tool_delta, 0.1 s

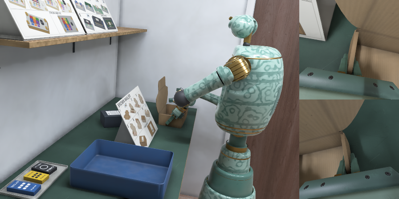R 231 640 2000, -57 81 15, 26 1 97, 10. L 174 651 1780, -54 83 14, 26 1 96, 10. Base. Camera 1499, 2 27 96, 100 -8 0

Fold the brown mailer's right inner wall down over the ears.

R499501503500500500498 L497499505501502500499 B500500500
